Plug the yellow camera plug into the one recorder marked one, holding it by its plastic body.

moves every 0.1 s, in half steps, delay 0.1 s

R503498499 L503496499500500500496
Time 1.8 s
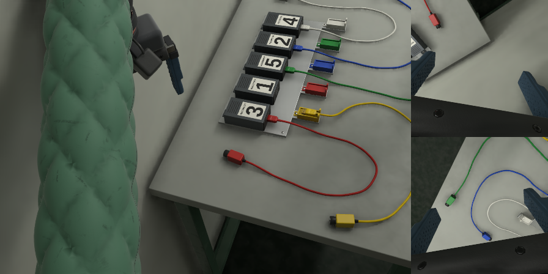C554 R600631421500600500409500459110e723591446 L460622353500600500409500459110e477604233

L508500501500498500500
L517504505500496500483
L538514518500490500500e494506521
L563526532500480500484e492504531
L580536541500474500500e494492532
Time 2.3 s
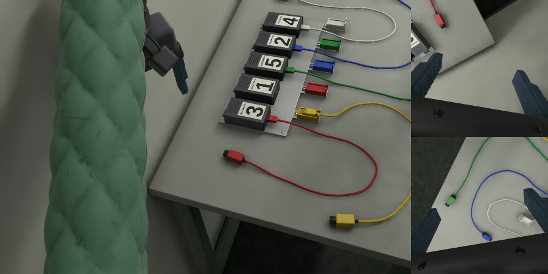C554 R600631421500600500409500459110e723592446 L465625356500600500411500454083e476604234

L592538546500472500485e497476535
L595540547502472501500e497472544
L593542548502472501485e498468547
L593544548501470498500
L591546548501470498484
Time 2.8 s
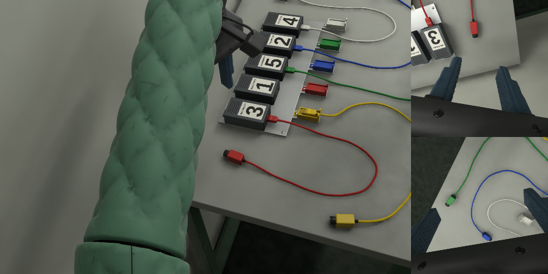C554 R600631421500600500409500459110e723591446 L490638369499600499427499431047e476598245

L593548548501470498500e500466565
L590548545502472501488
L588550544502472501500
L588552544501472498500
L582550542501474498500e497498581
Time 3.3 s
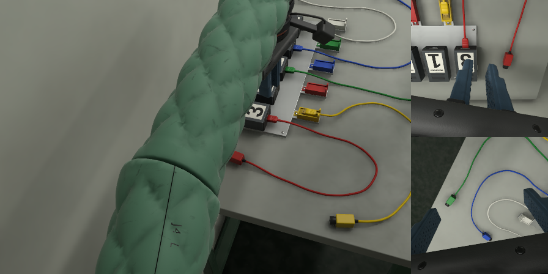C554 R600631421500600500409500459110e723591446 L510650380499600499446499416018e476592257

L577548540503474499500e498506579
L561542531503478499500e501504567
L547530523502484501500e503498555
L529516514500490500500e502496538
L519508508
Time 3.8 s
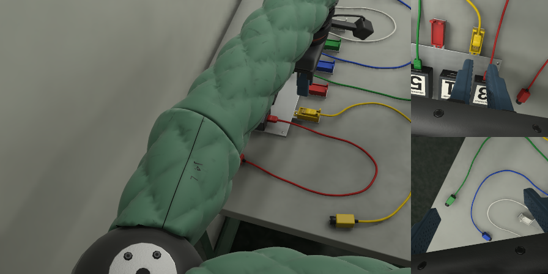C554 R600631421500600500409500459110e723591446 L526662389499600500462500407018e476591273

hold
hold
L503496499
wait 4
L503494497
hold
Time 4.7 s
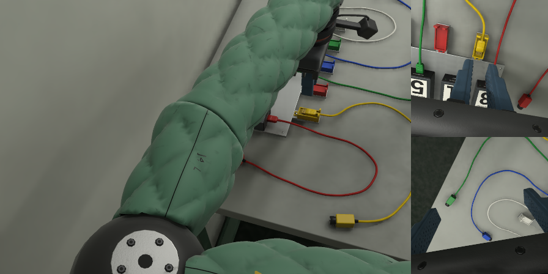C554 R600631421500600500409500459110e723591446 L527662390500600500464500407018e476590275

hold
hold
L505508498
L508522497
L510542496
L512558496502498501500
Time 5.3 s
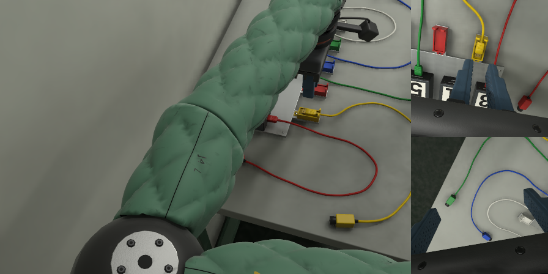C554 R600631421500600500409500459110e723591446 L528665389500600500464500407018e476591275

L510562496
L506550496e491542518
L503534497e491540516
L503524499e496524516
L503510499
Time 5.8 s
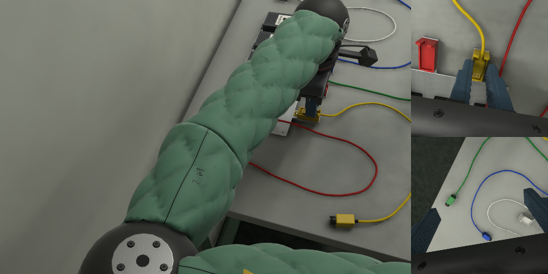C554 R600631421500600500409500459110e723591446 L530678389500600500464500407018e474599278

L503502499
hold
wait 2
L503498499500500500497
hold
L503498499500500500494
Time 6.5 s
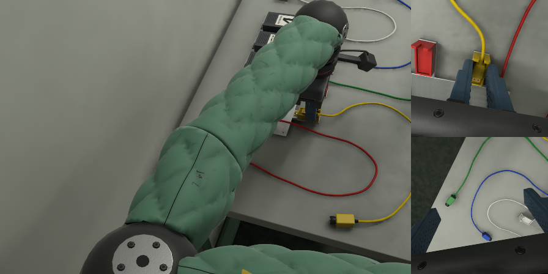C554 R600631421500600500409500459110e723591446 L530680389500600500464500407018e474600278

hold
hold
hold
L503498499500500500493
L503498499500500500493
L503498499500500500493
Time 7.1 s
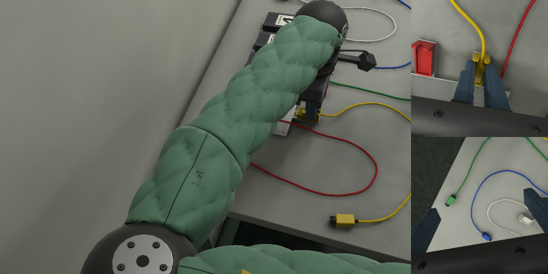C554 R600631421500600500409500459110e723591446 L530680388500600500464500407013e474600278

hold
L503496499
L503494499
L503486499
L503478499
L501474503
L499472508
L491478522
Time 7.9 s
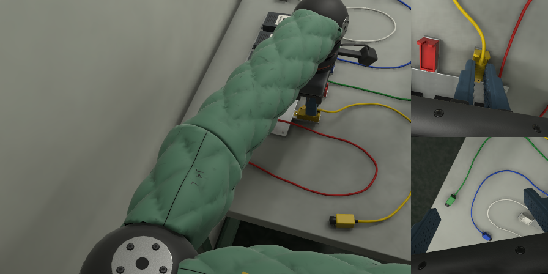C554 R600631421500600500409500459110e723591446 L530676389500600500464500407013e474599277

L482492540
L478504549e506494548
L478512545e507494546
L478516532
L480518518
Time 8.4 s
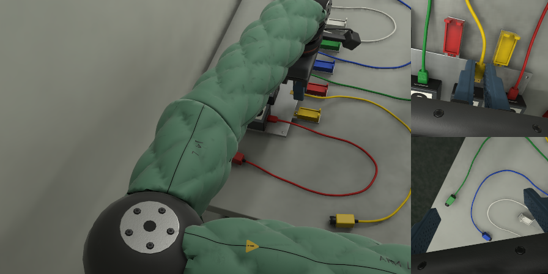C554 R600631421500600500409500459110e723591446 L524677399500600500464500407013e475597284

L483514510
L487506506
L492500503
L495498502
hold
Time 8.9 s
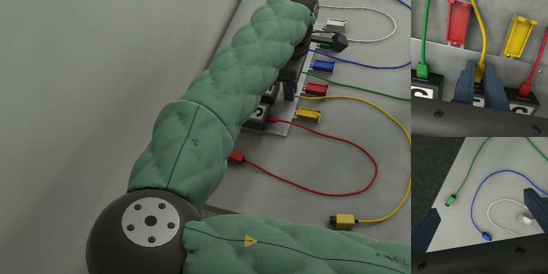C554 R600631421500600500409500459110e723591446 L520680402500600500464500407013e475599286

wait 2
L501498498
L498500499
L497498501
L497496501
L497496501
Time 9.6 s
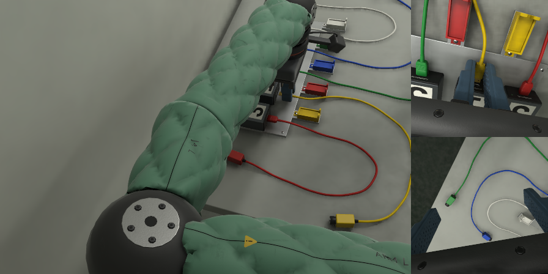C554 R600631421500600500409500459110e723591446 L519680402500600500464500407013e475599286

L497498501
L497498501
L497496501
hold
hold
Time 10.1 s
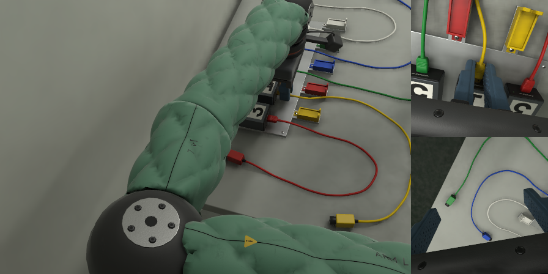C554 R600631421500600500409500459110e723591446 L518680402500600500464500407013e475599286

hold
L498496499498500504500
L497496501497500503500
L497496503502500501500
L495496502507500499500
hold
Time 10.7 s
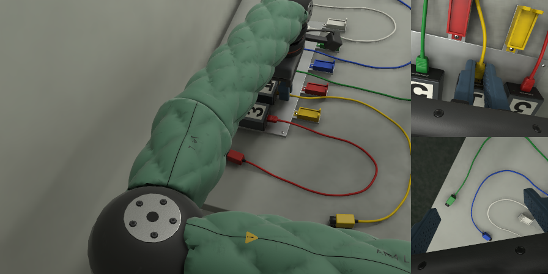C554 R600631421500600500409500459110e722591446 L518680403501600500464500407013e475600285

L496496500499500502500
hold
hold
L497496501501500503500
hold
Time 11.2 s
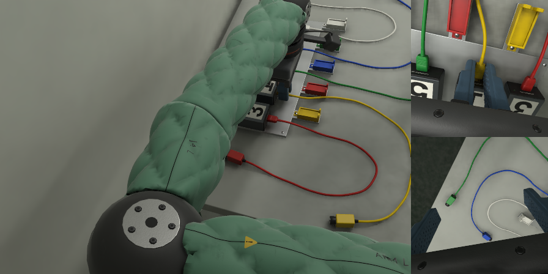C554 R600631421500600500409500459110e723591446 L518680403501600500464500407013e475600286

hold
L495496502
L492496503
L490496503
L490498504
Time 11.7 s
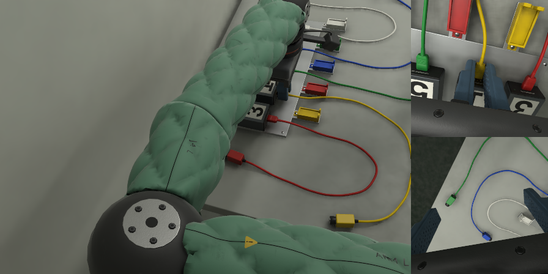C554 R600631421500600500409500459110e723591446 L517680403501600500464500407013e475600286

hold
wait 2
L498496499
L501496498
L503496497
L505496498
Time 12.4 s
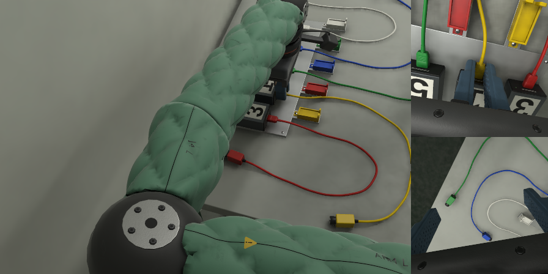C554 R600631421500600500409500459110e722591446 L517680403501600500464500407013e475600286

hold
hold
L503496497500500500520
hold
L503496499
hold
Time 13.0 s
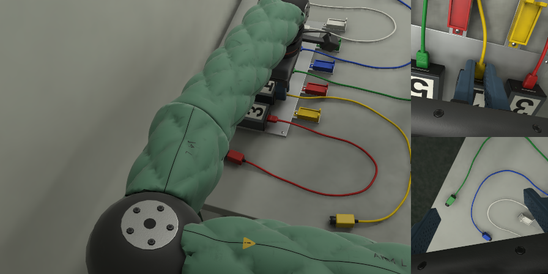C554 R600631421500600500409500459110e723591446 L517680403500600501464500407032e475600286

L503490499
L505476498e504490510
L510446496e507476505
L516420493
L523408490
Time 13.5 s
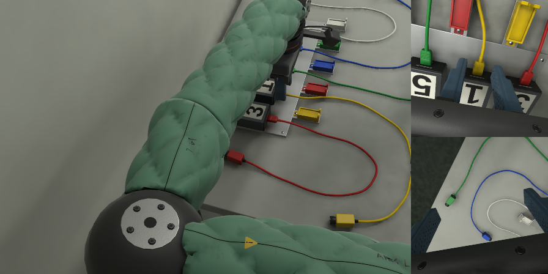C554 R600631421500600500409500459110e723591446 L518673403500600500464500407033e475596284

L528412490
L525436491
L515464495
L508486497e504492512
hold
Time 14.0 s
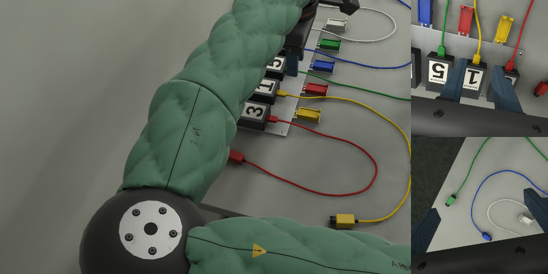C554 R600631421500600500409500459110e723591446 L522658401500600501464500407033e476592283

hold
hold
hold
hold
hold
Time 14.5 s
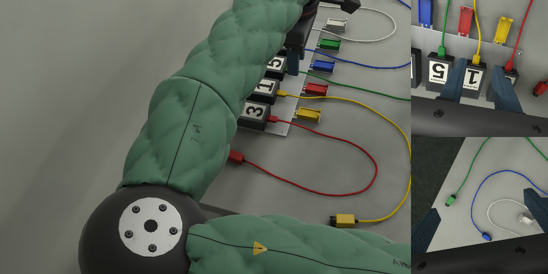C554 R600631421500600500409500459110e723591446 L523658401500600500464500407033e477591283

hold
hold
hold
hold
hold
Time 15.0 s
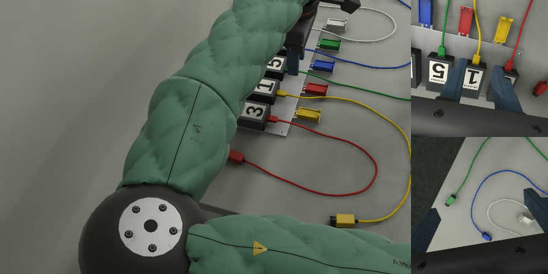C554 R600631421500600500409500459110e723591446 L523658401500600500464500407033e477591283

done
